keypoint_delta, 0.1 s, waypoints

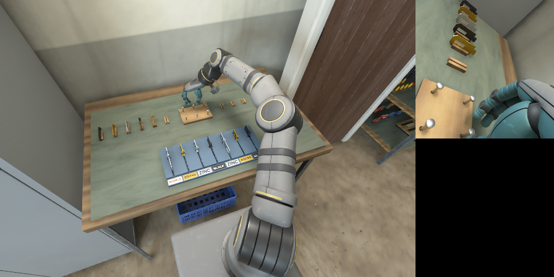R -59 564 622, 0 100 -1, -98 0 18, 20, tips 13 23 105, 20 55 105, 5 57 106. Base. Camera 623, 0 79 61, 100 0 0

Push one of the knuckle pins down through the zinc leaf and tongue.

R501511500485500503510500498t500507500i500493500m500492500 B500500500
